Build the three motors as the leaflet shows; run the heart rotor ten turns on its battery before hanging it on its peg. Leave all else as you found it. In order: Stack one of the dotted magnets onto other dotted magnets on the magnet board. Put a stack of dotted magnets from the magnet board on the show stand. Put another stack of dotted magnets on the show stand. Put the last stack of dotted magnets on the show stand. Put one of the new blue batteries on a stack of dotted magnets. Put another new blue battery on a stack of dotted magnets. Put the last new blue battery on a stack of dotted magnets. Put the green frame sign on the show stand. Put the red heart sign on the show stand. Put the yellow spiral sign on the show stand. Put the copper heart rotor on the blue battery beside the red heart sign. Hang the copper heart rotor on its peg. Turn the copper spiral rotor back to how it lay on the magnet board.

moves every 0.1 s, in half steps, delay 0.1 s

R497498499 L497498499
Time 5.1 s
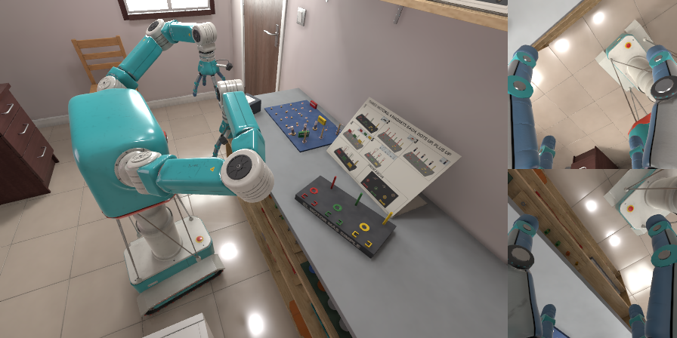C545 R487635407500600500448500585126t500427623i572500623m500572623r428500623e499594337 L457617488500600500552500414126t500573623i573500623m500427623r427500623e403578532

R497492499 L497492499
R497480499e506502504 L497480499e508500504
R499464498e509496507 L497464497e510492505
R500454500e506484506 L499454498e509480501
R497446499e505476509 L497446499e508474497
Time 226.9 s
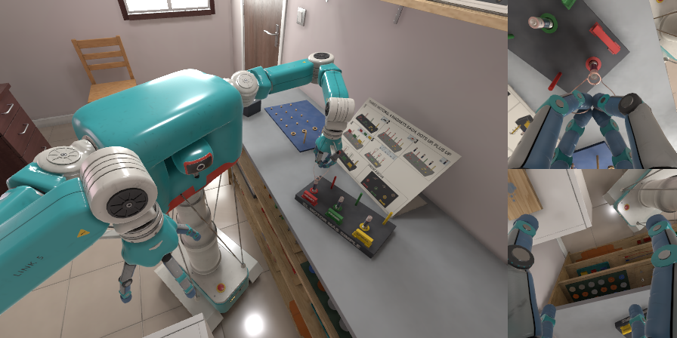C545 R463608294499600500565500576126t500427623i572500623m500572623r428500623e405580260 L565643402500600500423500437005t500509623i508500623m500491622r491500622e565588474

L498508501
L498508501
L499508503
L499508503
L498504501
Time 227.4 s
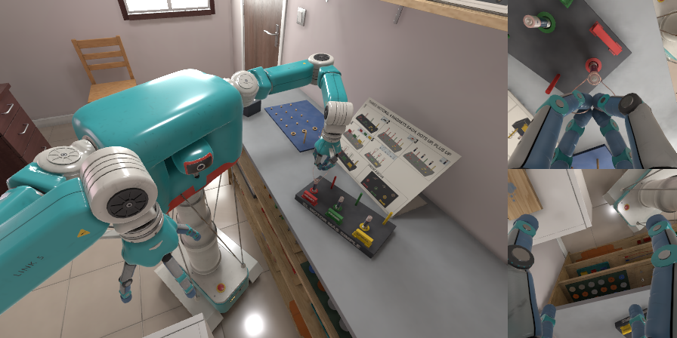C545 R463608294499600500565500576126t500427623i572500623m500572623r428500623e405580260 L565646403500600500423500437005t500509623i508500623m500491622r491500622e565589474

hold
hold
L500512500
L500526500
L500534500
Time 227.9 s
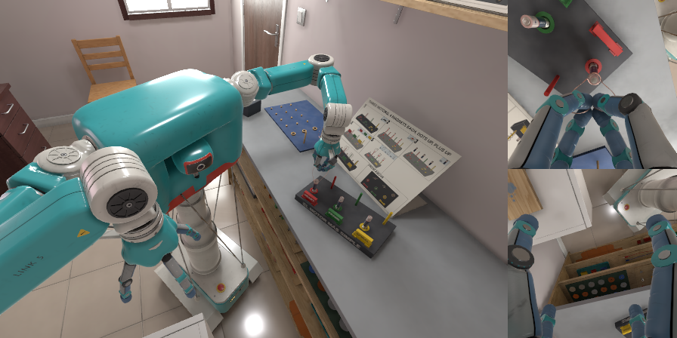C545 R462608294500600500565500576126t500427623i572500623m500572623r428500623e405580260 L565649402500600500422500437005t500509623i508500623m500491622r491500622e565590474

L500534500
L498526501
L498516501
L498510501
L498508501
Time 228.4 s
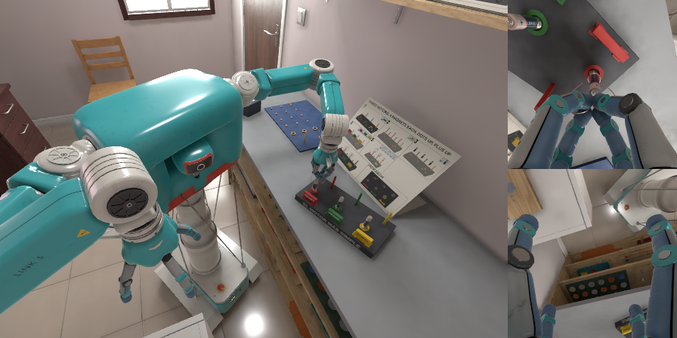C545 R463608294499600500565500576126t500427623i572500623m500572623r428500623e405580260 L565657402500600500422500437005t500509623i508500623m500491622r491500622e565594474

L498504501
hold
hold
hold
L497498503
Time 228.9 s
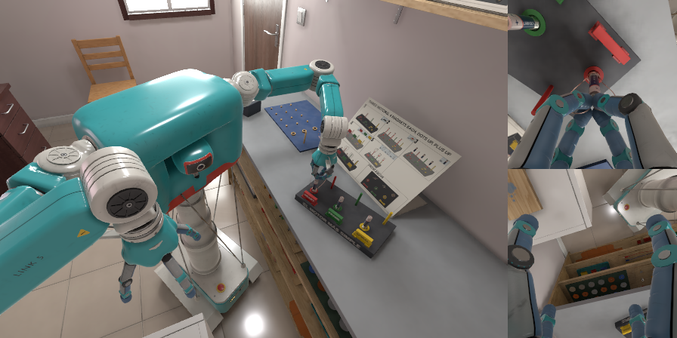C545 R463608294499600500565500576126t500427623i572500623m500572623r428500623e405580260 L565658402500600500423500437005t500509623i508500623m500491622r491500622e566595473

L495500504
hold
L496502501
L498504501
L498504501
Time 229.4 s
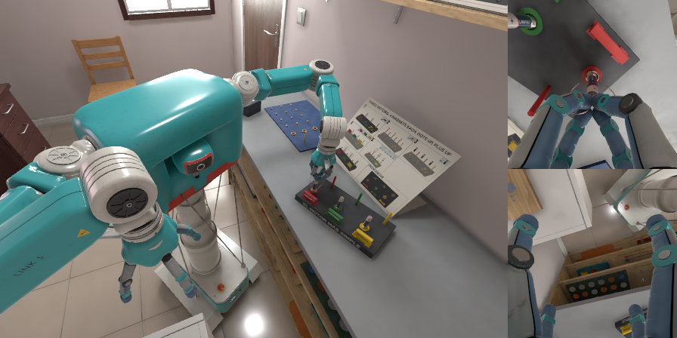C545 R463608294499600500565500576126t500427623i572500623m500572623r428500623e405580260 L564659403500600500422500437005t500509623i508500623m500491622r491500622e565595474

L500502500
hold
hold
L499498503
hold
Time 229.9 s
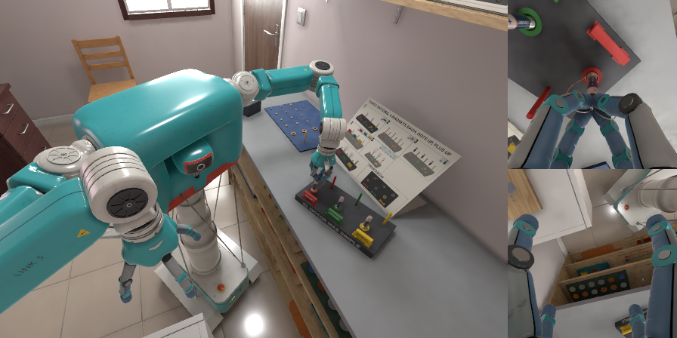C545 R463608294499600500565500576126t500427623i572500623m500572623r428500623e405580260 L564660402500600500422500437005t500509623i508500623m500491622r491500622e566596474

hold
Lt500501500i501500500m500499501r498500501
Lt500504500i504500500m500497501r496500501
Lt500505500i506500500m500495501r495500501
hold
hold
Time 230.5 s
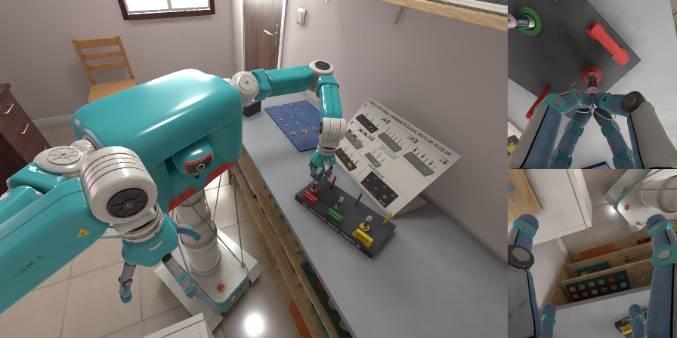C545 R463608294499600500565500576126t500427623i572500623m500572623r428500623e405580260 L564660403500600500422500437010t500512623i511500622m500488623r488500623e565596474

hold
hold
L498484501500516500500r499500500
L498470501500532500500
L496462501500536500500
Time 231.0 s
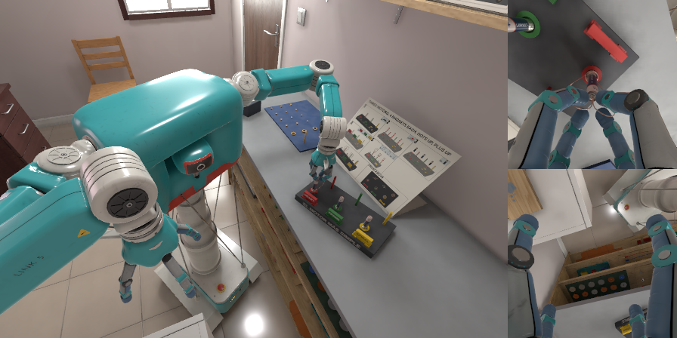C545 R463608294499600500565500576126t500427623i572500623m500572623r428500623e405580260 L564658403500600500417500443015t500514623i514500623m500486623r486500623e565595474

L496466501500534500500
L498478501500520500500
hold
L498498501500502500500
hold
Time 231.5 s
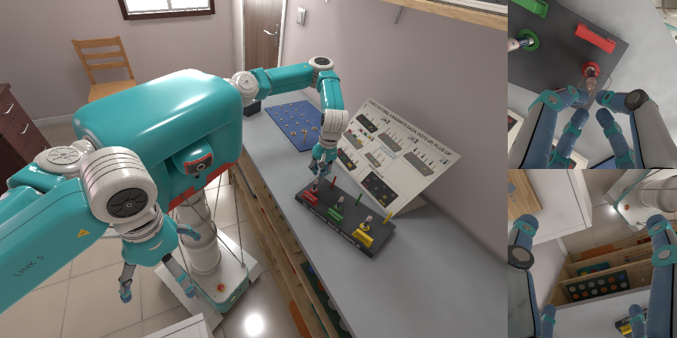C545 R463608294499600500565500576126t500427623i572500623m500572623r428500623e405580260 L564653403500600500408500460015t500514623i514500623m500486623r485500623e565592474

hold
hold
hold
hold
hold
